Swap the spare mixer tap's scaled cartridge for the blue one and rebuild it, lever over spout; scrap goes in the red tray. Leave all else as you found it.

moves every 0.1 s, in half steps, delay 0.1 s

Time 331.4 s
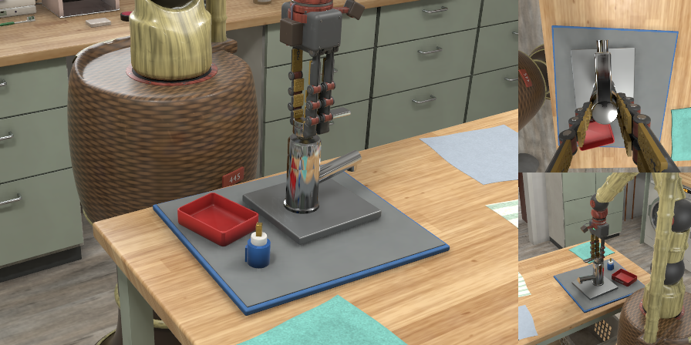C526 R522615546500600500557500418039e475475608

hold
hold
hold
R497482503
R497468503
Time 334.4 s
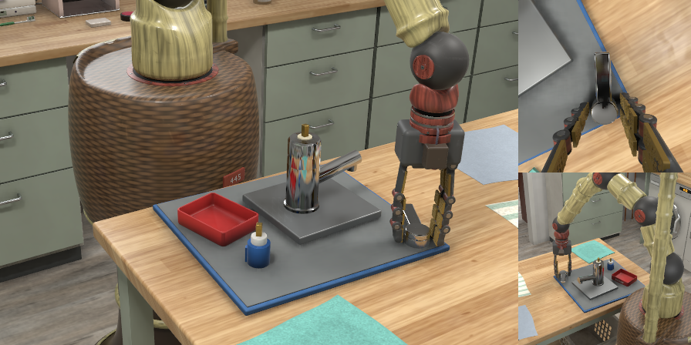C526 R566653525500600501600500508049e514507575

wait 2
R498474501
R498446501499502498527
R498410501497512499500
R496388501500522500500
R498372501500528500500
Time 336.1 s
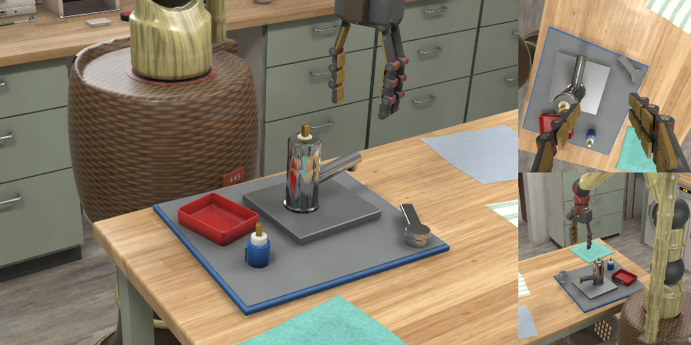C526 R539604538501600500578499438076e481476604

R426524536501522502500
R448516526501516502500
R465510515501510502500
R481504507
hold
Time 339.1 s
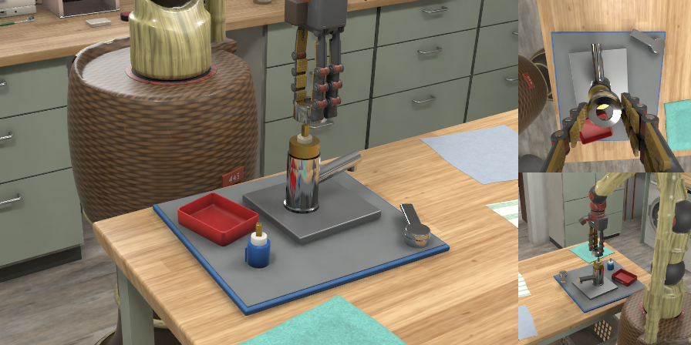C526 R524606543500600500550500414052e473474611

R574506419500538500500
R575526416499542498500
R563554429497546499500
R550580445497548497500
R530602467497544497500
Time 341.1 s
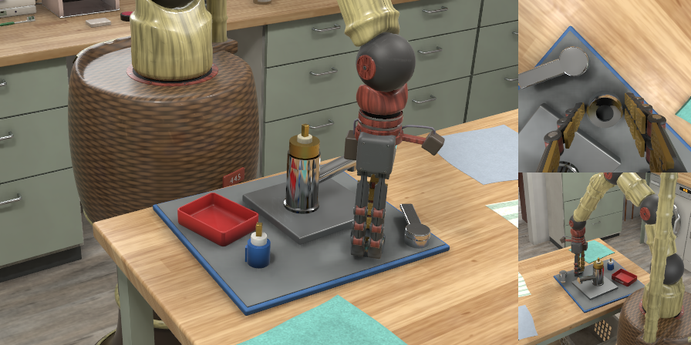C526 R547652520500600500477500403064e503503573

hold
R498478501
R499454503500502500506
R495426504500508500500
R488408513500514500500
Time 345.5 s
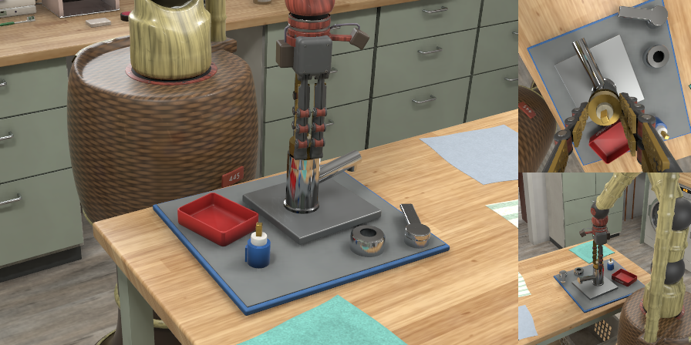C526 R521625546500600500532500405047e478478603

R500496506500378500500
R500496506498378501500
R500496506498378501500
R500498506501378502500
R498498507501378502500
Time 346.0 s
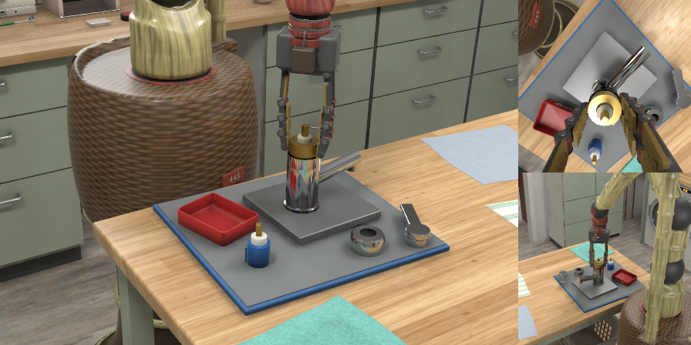C526 R521625546500600499599500487047e478478603

R498498507501378502500
R498498507501378504500
R498498507500380504500
R496498506499380503500
R496498506499378503500
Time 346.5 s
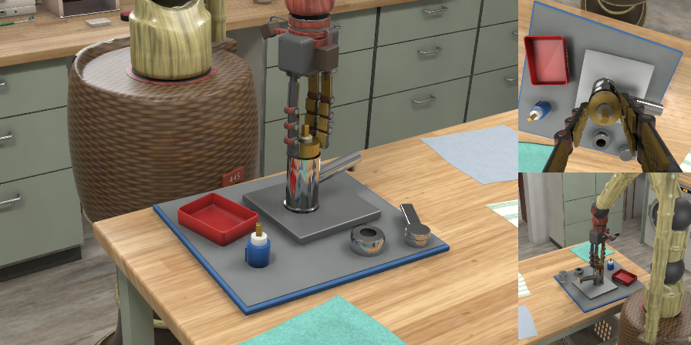C526 R521625546501600500556499583047e478478603

R496498506497378503500
R496498506497378503500
R496498506496378501500
R495498504498378501500
R497498503498378501500
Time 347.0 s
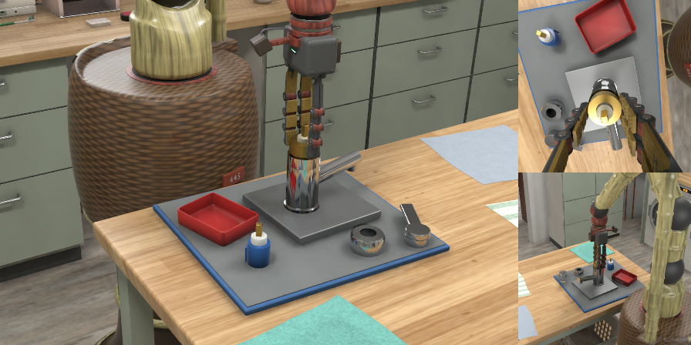C526 R522625546500600501451499587047e478478603

R497498503498378501500
R497498503498378501500
R497498503498382501500
R497498503498392501510
R498498501500430500500
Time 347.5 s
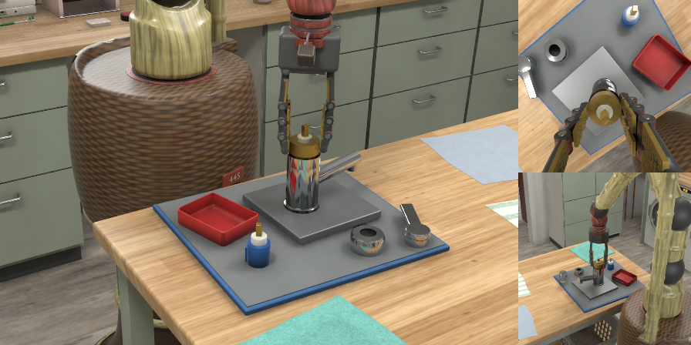C526 R521625546500600500400500496047e478478603

R499498503500468500500
hold
hold
R498496501
hold
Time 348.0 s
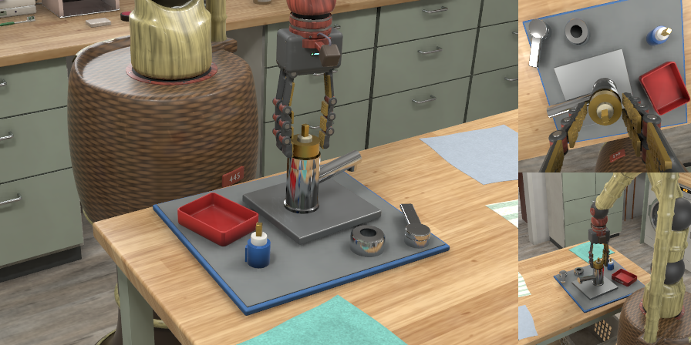C526 R521625547500600500407500464057e478478603

hold
hold
R497496499499548498500
R497498499499598498500
R498498501500618500500
R498498501500620500500
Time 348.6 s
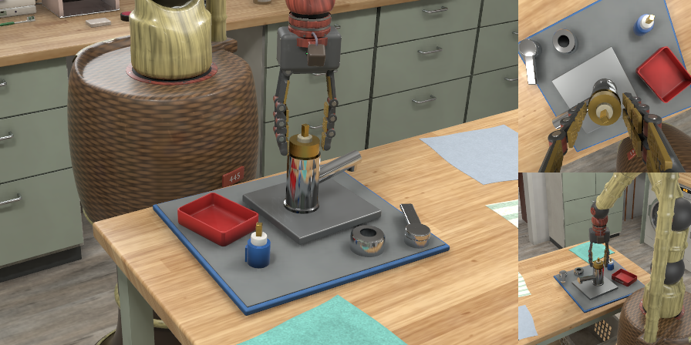C526 R521625546500600500400500498057e478478603

R498496501500620500500
R498496501500620500500
R498496501499620498500
R498498501499620498500
R498498501499620498500
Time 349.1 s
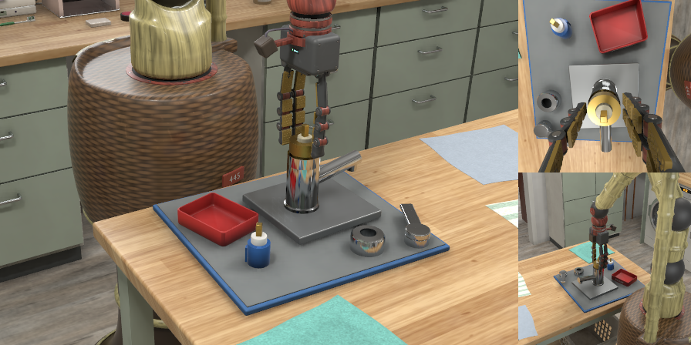C526 R521624546500600500453500588057e478478603

R498498501502620499500
R498498501502620499500
R498496501500620500500
R499496503499620498500
R499496503499620498500
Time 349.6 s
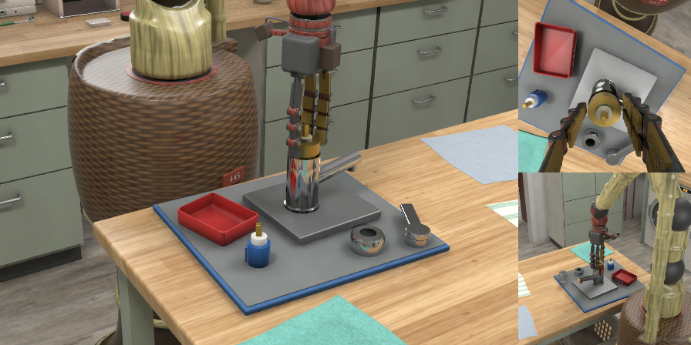C526 R521625546500600500558500582057e478479603

R496498501500620500500
R498498501502620499500
R498498501501620497500
R498496501499620498500
R498496501500620500500
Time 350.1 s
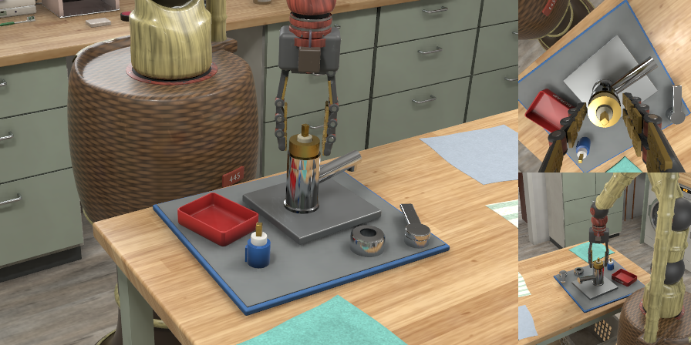C526 R521625546500600500599500485057e478479603

R498498501500620500460
R498498501499620498460
R498498501499612498460
R498496501500572500500
R498496501500528500460
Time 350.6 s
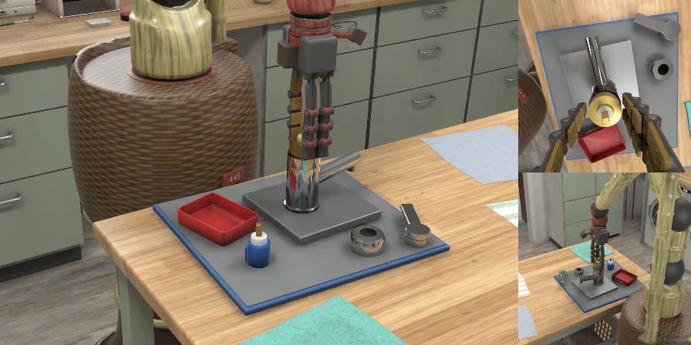C526 R521625546500600500533500406055e478479604

R499498503500504500460
R497498503500490500490
R497498503500450500490
R497498503500406500490
R497498503500382500500
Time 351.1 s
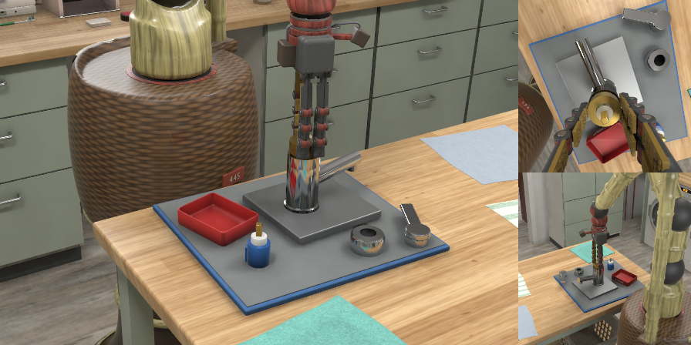C526 R521625546500600500534500406047e478479603

R497498503500378500500
R497498503501378502500
R497498503499378503500
R497498503499378503500
R499498503499378503500
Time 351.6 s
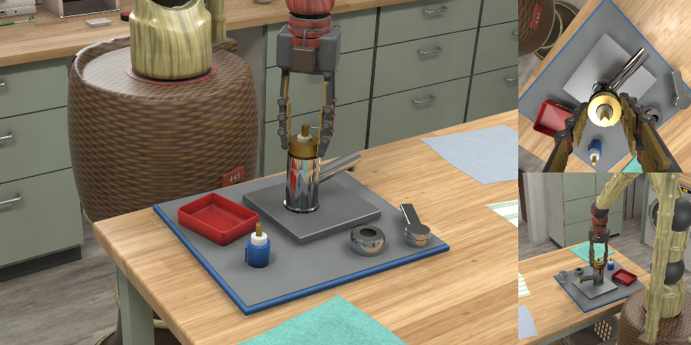C526 R521624546500600500599500487047e478479604

R499498503501380502500
R499498503499380503500
R499498503499380503500
R499498503499380503500
R499498503499378503500
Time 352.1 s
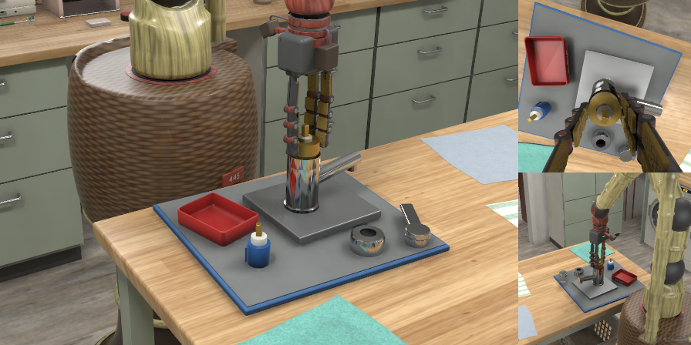C526 R521624546501600501556499583047e478479603

R499498503496378501500
R499498503496380501500
R499498503496380501500
R500498504496380501500
R500498504496380500500
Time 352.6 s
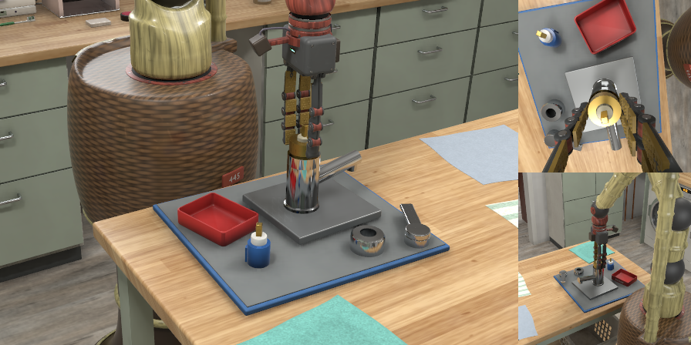C526 R521624546500600501451499587047e478479603

R500498504497380499500
R498498505497380499500
R498498505497382499500
R498498505499394498510
R498498505499430498500
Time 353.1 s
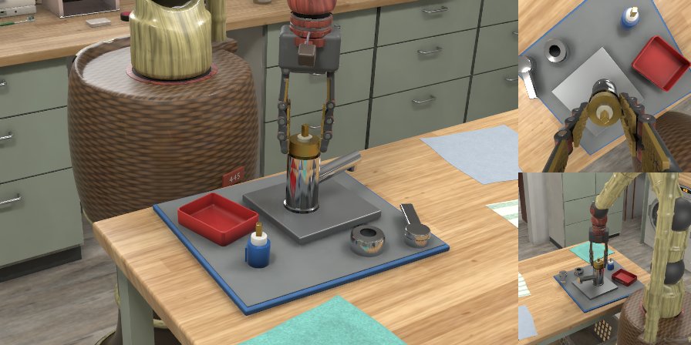C526 R521624546499600500400499496047e478479603

R498498505499468498500
hold
hold
R499496498
R499496498500500500500
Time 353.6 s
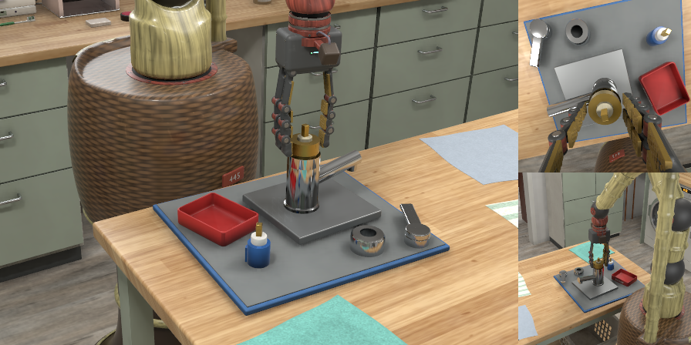C526 R521624547500600500407500464057e478479604

hold
hold
R498498501500550500500
R498498501500598500500
R498498501500618500500
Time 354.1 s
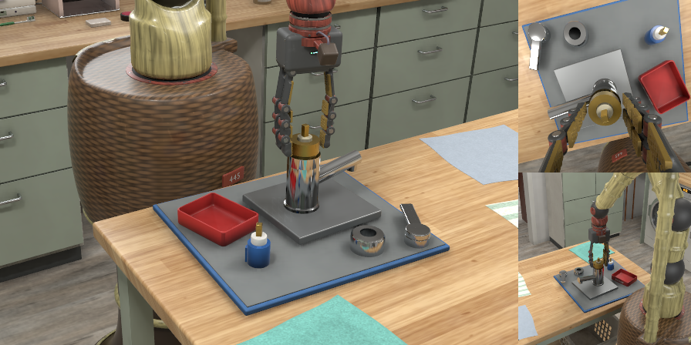C526 R521624546500600500403500476057e478479604

R498498501499620498500
R498496501499622498500
R496496501500620500500
R498496501500620500500
R498498501499620498500
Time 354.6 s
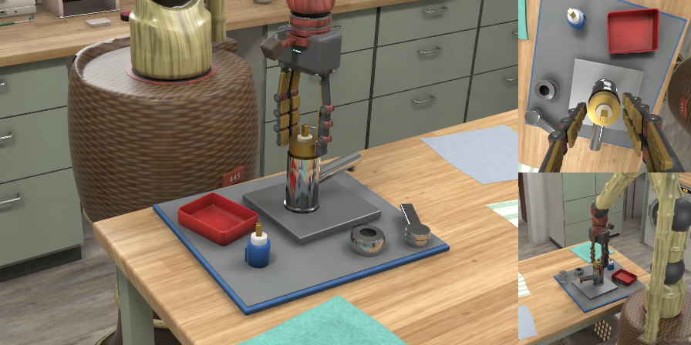C526 R521624546500600500435500576057e478479604

R498498501499620498500
R499498503501620497500
R498496501502620499500
R498496501500620500500
R498498501500620500500
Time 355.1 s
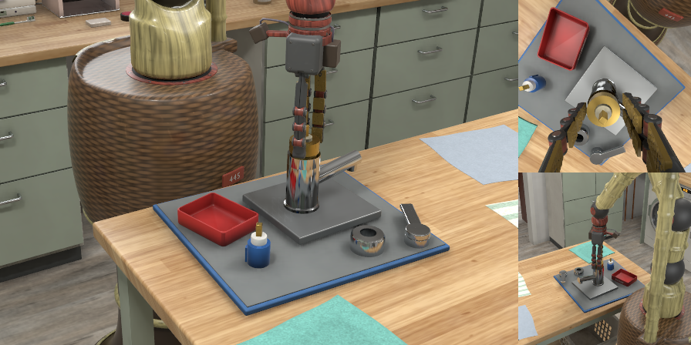C526 R521624546500600500539500592057e478479604

R499498503499620498500
R498496501499620498500
R498496501501620497500
R498498501501620497500
R498498501500620500500
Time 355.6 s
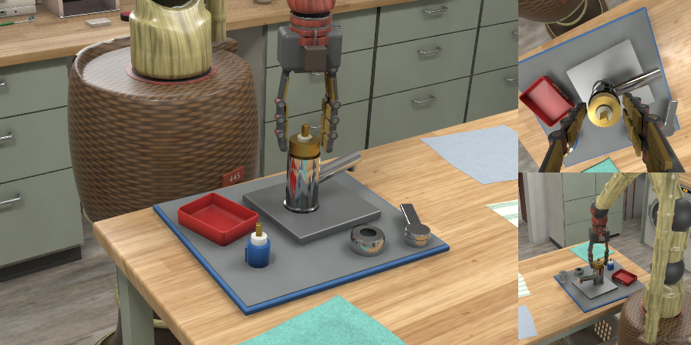C526 R521624546500600500600500507057e478479604

R498498501500620500500
R498496501499620498460
R496496501501620497460
R496496501502612499460
R498498501500572500500
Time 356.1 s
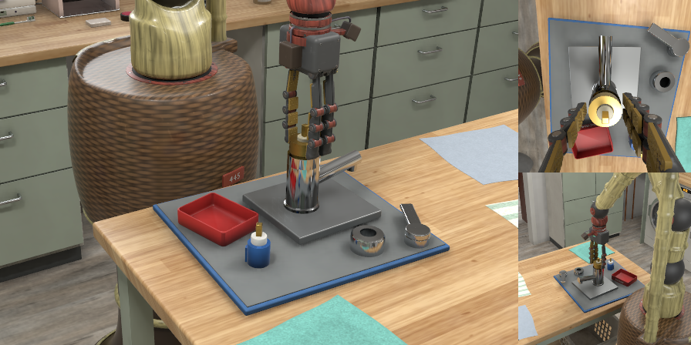C526 R521624546500600500551500414057e478479604

R500498500500526500460
R499498503500504500460
R499498503500492500490
R499498503500450500490
R499498503500406500490
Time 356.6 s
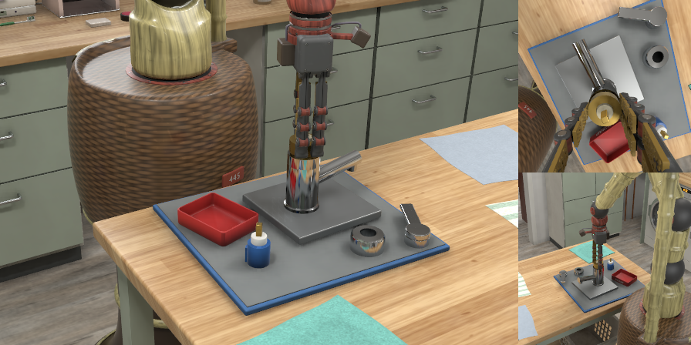C526 R521624546500600500523500403047e478479604

R499498503500384500500
R499498503500380500500
R499498503500380500500
R499498503498380501500
R499498503498378501500
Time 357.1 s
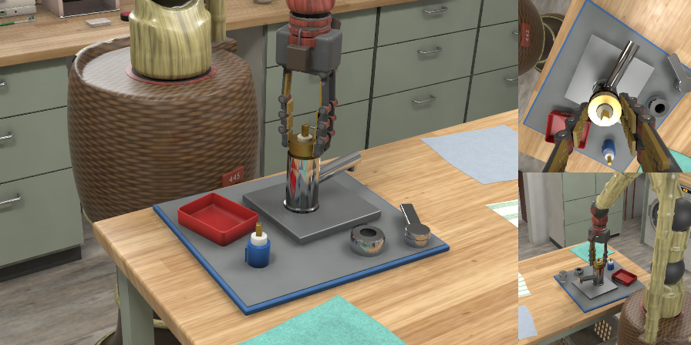C526 R521624546500600500594500466047e478479604

R499498503498378501500
R499498503500380500500
R499498503499380503500
R499498503499380503500
R500498504498380501500
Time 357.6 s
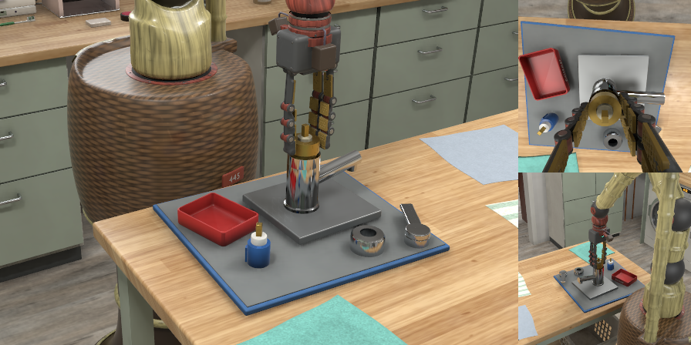C526 R521624546500600500572500569047e478479604

R498498505498380501500
R498498505498380501500
R498498505498380501500
R497498503498380501500
R497498503496380501500
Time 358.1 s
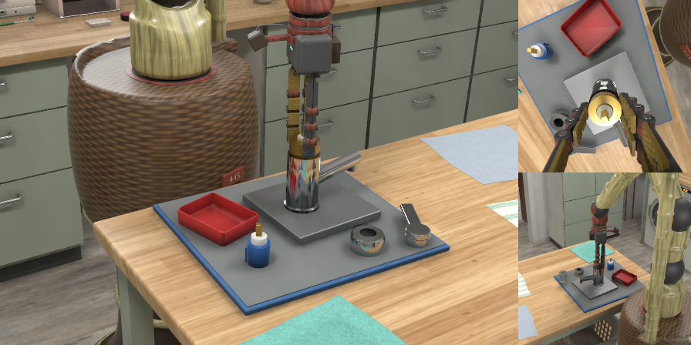C526 R521624546500600501471499596047e478479604

R497498503496380501500
R497498503498378501500
R497498503498380501500
R497498503497384499500
R497498503500394500510
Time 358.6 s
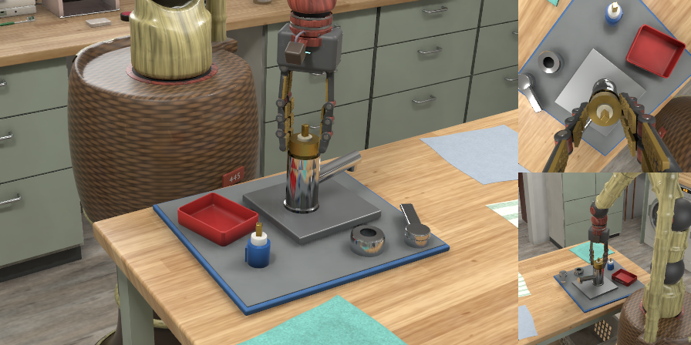C526 R521624546499600500401499517047e478479604

R497498503500430500500
R497498503500468500500
hold
hold
hold
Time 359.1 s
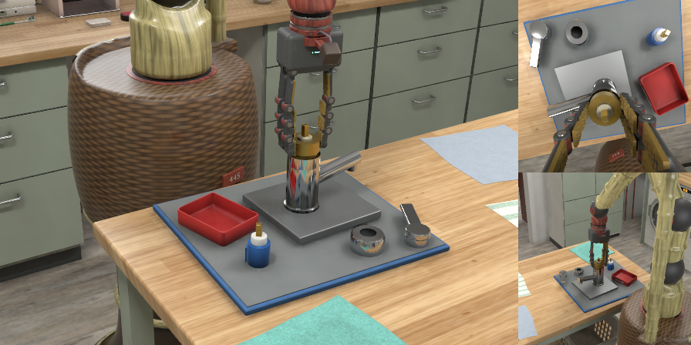C526 R521624546499600500407500464050e478479604

R500496500499500498500
hold
hold
hold
R498498501500548500500
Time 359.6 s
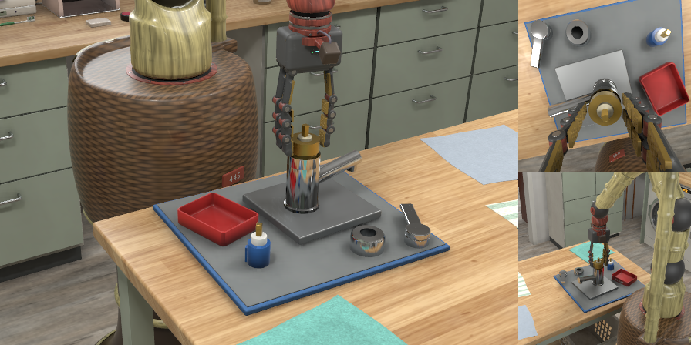C526 R521624546500600500407500464057e478479604

R498498501500594500500
R498498501500614500500
R498496501500614500500
R498496501499614498500
R498498501499614498500
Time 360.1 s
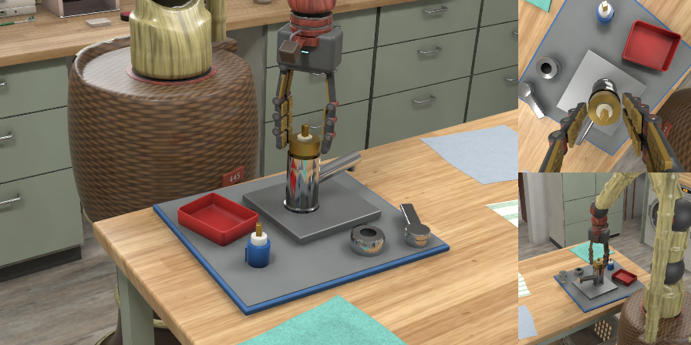C526 R521624546499600500412500547057e478479604

R496498501501616497500
R498498501502616499500
R498496501500614500500
R498496501500614500500
R498496501499614498500
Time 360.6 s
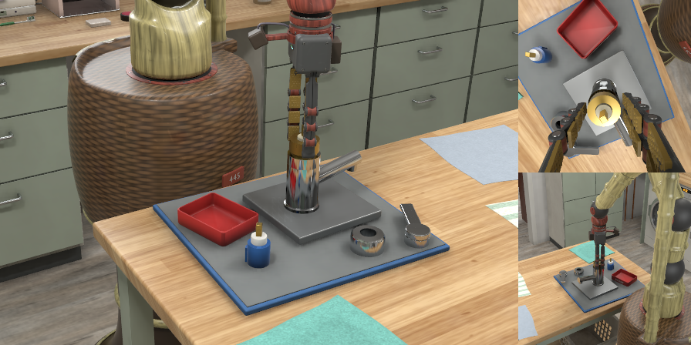C526 R521624546500600500497500600057e478479604

R498498501500614500500
R496498501502614499500
R498498501501616497500
R498498501499616498500
R498496501500614500500
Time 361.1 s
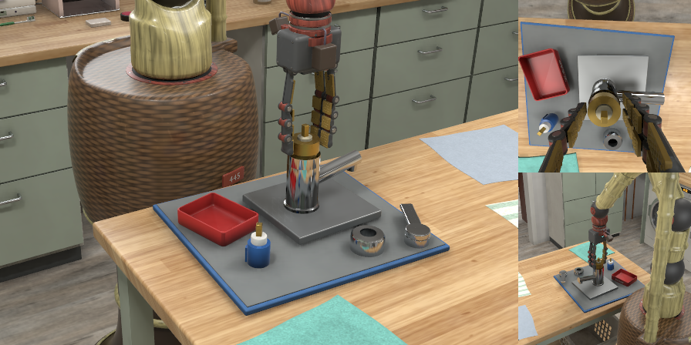C526 R521624546500600500586500551057e478479604

R498496501500614500500
R498498501500614500460
R497498503499614498460
R498496501499608498460
R498496501502568499500
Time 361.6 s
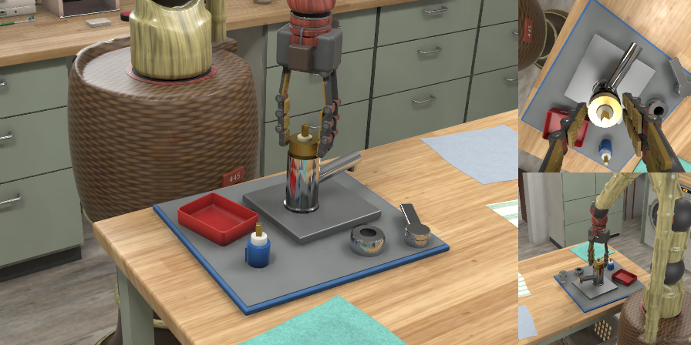C526 R521624546500600500587500451057e478479604

R498498501502526499500
R498498501500504500460
R497498503500492500460
R497498503500452500490
R496498501500410500490
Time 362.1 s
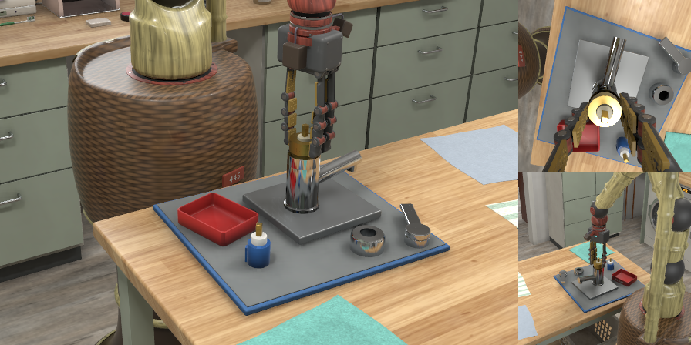C526 R521624546500600500579500439047e478479604

R496498501500388500490
R496498501500384500500
R498498501498386501500
R499498503498386501500
R499498503498386501500
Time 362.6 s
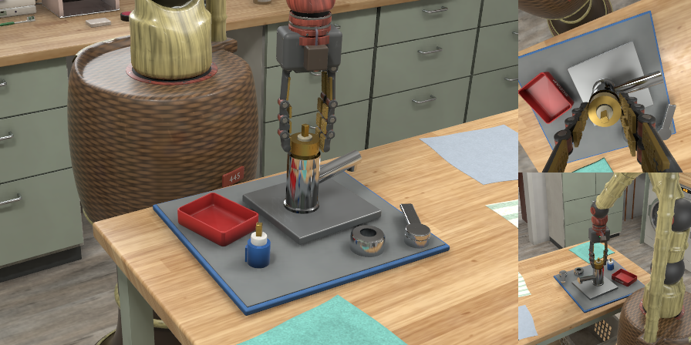C526 R521624546500600500594500534047e477479604

R499498503498384501500
R499498503498384501500
R499498503498386501500
R499498503498386501500
R499498503498384501500
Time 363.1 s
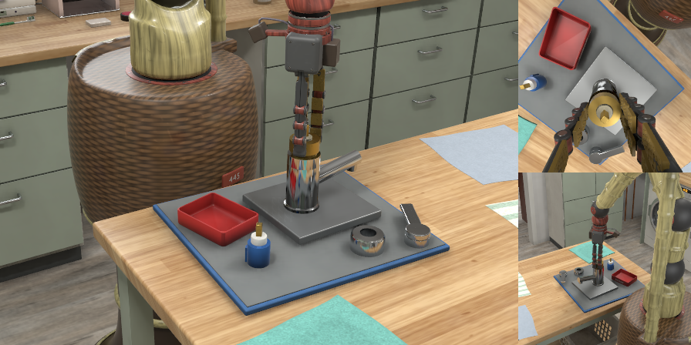C526 R521624546500600501516499599047e477479604

R499498503498384501500
R500498504498386501500
R500498504498386501500
R500498504498384501500
R500496504498384501500
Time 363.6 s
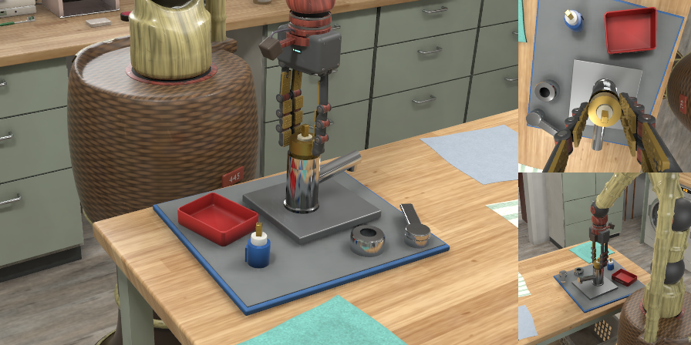C526 R521624546500600501422499563047e478479604

R500494504497384499500
R498494505497386499500
R498492505498394501500
R500494504501432502500
hold
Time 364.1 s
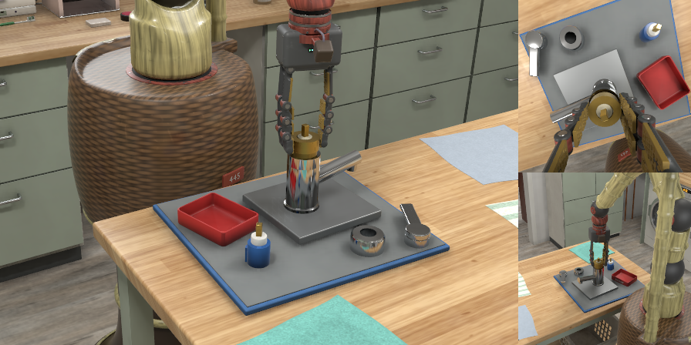C526 R521623546500600499405500468047e477478605

R497498503502496499500
R497498503
R497498503500500500500
hold
hold
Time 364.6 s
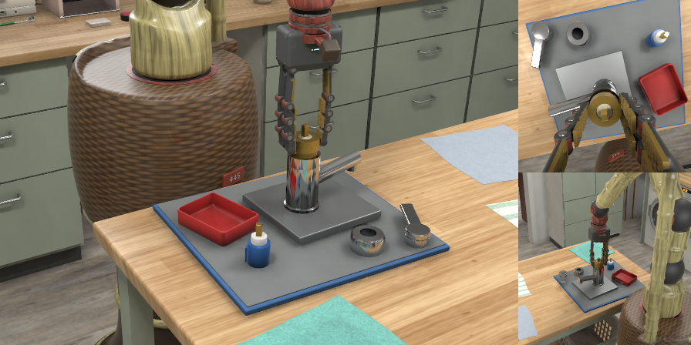C526 R521623546500600499407500463047e477478605

R497478503
R497454503500504500500
R499430498500510500500
R500422489500516500500
R505436462502518499500
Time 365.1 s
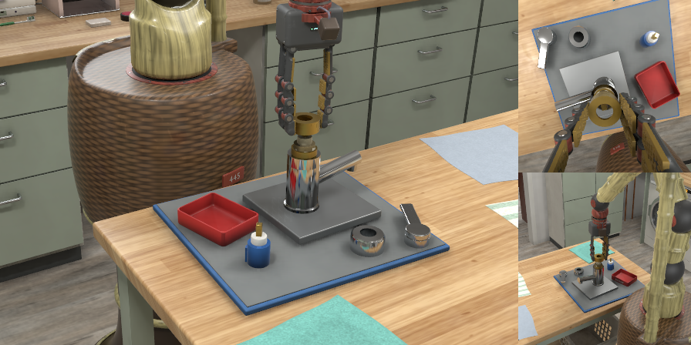C526 R521613546500600499405500467047e474476609

R510458434502518499500
R516482406501520502500
R518496389498522501500
R515516386498526501500
R512534395497528499500
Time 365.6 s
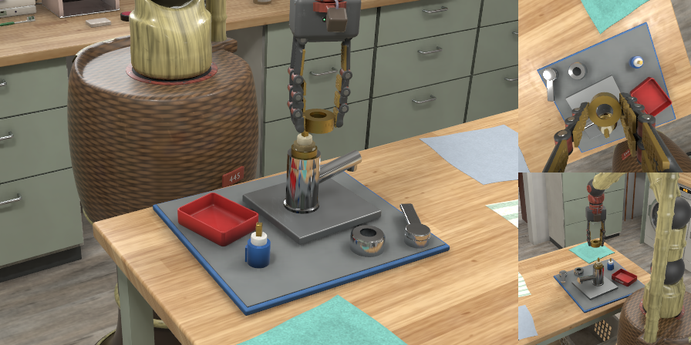C526 R525606524500600501401500486047e478478600

R511564415497530499500
R509588437497530499500
R504606464497528499500
R503612486496524500500
R500608500496522500500
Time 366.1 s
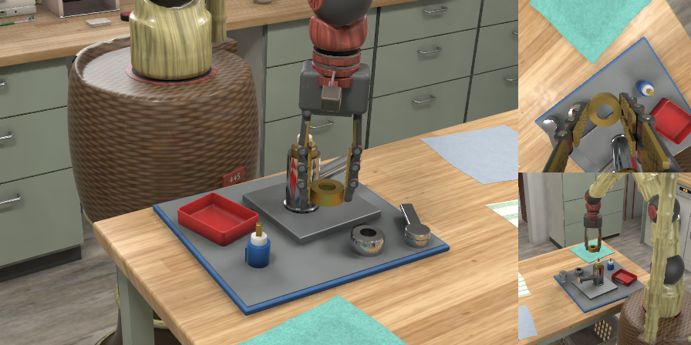C526 R528628506499600501401499511047e487490578

R500600504497518499500
R500582504497512499500
R498566505499508498500
R500544504
R500528504
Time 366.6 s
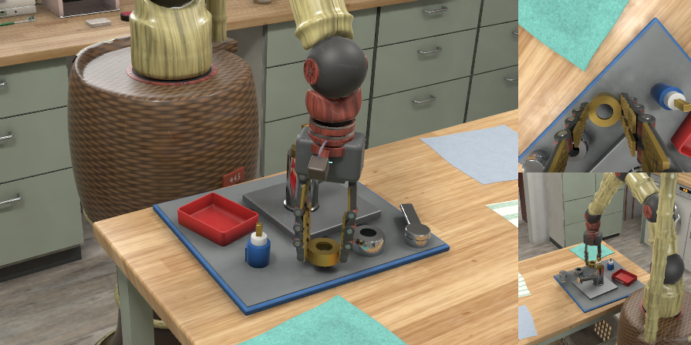C526 R528651506500600501403500524047e493502567

R499512503498500501500
R499502503498500501511
hold
hold
R499498503
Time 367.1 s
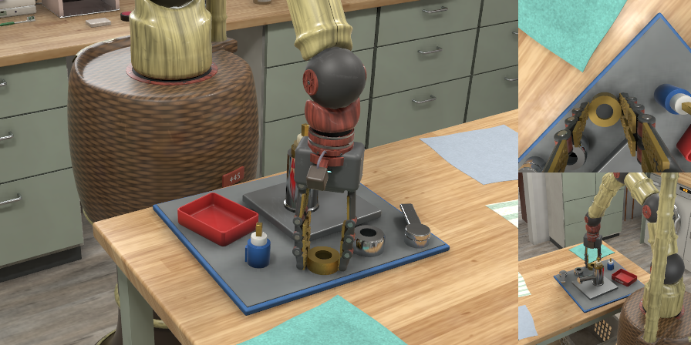C526 R528654506500600500403500524047e494504565

hold
hold
Re508500486
hold
hold
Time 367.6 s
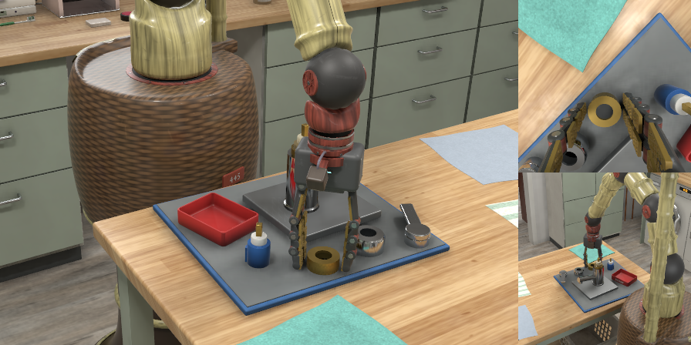C526 R528654506500600500403500524058e494504565

hold
hold
hold
R500496504
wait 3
R501476502
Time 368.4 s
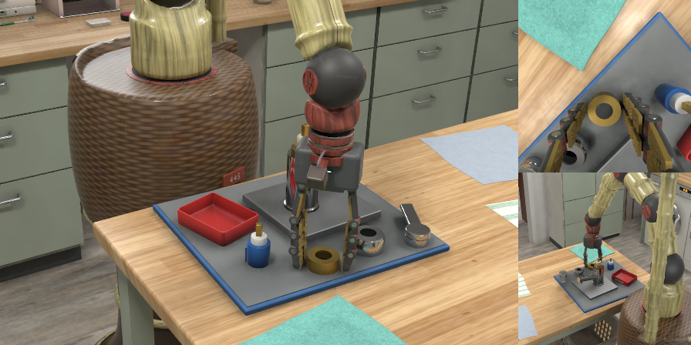C526 R528654506500600500403500524058e494504565

R501450502500502500487
R499418503500506500500
R498400505500510500500
R499382503500514500500
R501376502502516499500
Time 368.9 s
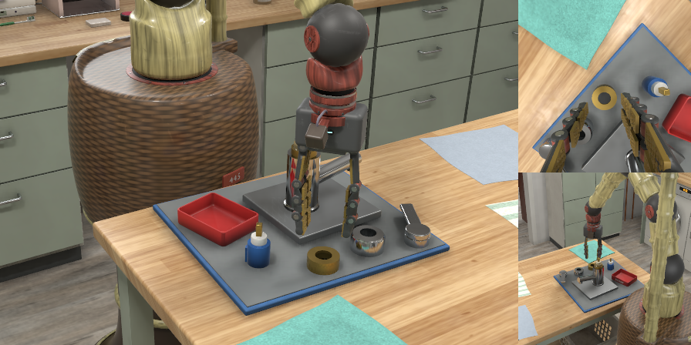C526 R528636507500600499404500529049e490496572

R500374504502518499500
R499378513501518502500
R494392534501520502500
R490414559503522501500
R485452587502524499500
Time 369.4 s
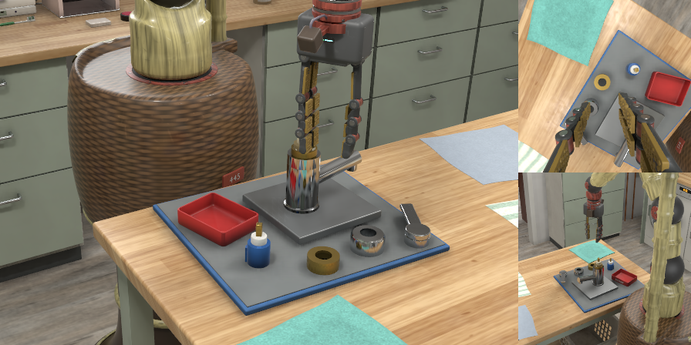C526 R527606511500600499411500545045e483482587

R482490607500524500500
R482518611500520500500
R485528602502516499500
R485532585503512501500
R487526567503510501500
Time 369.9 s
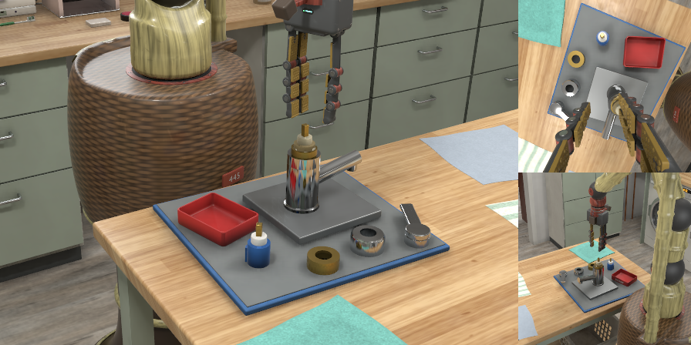C526 R523607537500600499420501560045e475475606

R490518548502508499500
R492510531
R496502517
R498498505
hold
